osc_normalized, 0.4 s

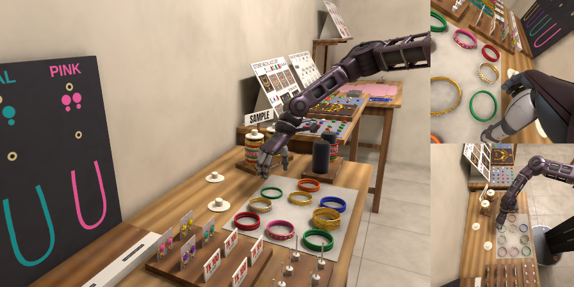R 523 -175 67, -1 0 -100, 57 82 0, 74, tips 12 -4 104, 18 83 105, 3 83 105, -10 83 103, -23 82 89. Base. Camera 388 688 454, 33 -89 -32, -94 -34 -4

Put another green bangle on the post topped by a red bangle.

[0.039, 0.077, -0.073, 0.000, 0.000, 0.000, -0.83, 0.000, 0.000, 0.000, 0.000, 0.000, 0.000, 0.000, 0.000, 0.000, 0.000, 0.000, 0.000, 0.000, 0.000, 0.000, 0.000, 0.000, 0.000]
